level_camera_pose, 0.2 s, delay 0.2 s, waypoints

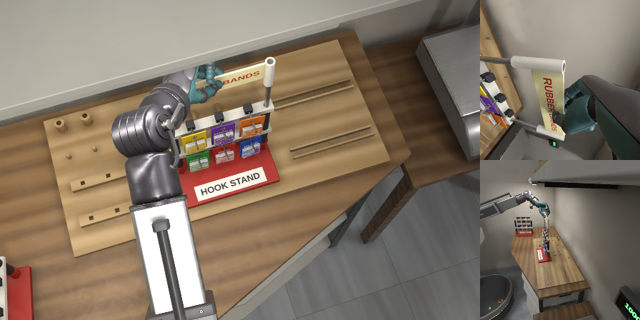R -35 932 510, 72 64 28, -35 -1 94, 0, tips 16 44 121, 22 58 121, 4 58 123, -9 31 78, -18 32 70. Camera 1324, 1 93 37, 100 -1 0
R491733378572564528465499594000t500500500i500500500m500500500r500500500l500500500

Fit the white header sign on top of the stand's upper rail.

R491735378571564529464498593000t501511495i499494498m500497499r500500499
